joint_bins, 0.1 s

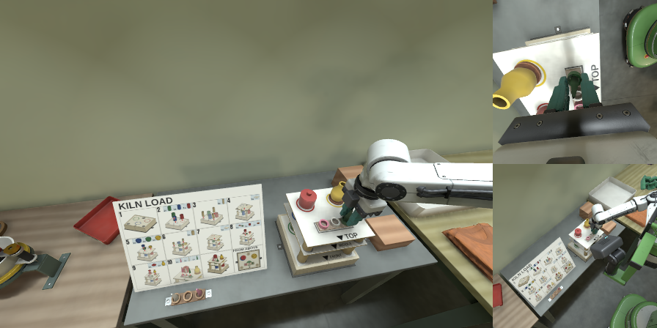R joints 80 92 -114 123 77 -69 -37, 713 -219 1002, 0 0 -100, -99 15 0, 25. Torso joints 558. Base. Camera 522 169 1486, 71 -23 -67, -31 -95 0

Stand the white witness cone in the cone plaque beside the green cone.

128 129 130 129 130 127 128 68 128 128 128 128
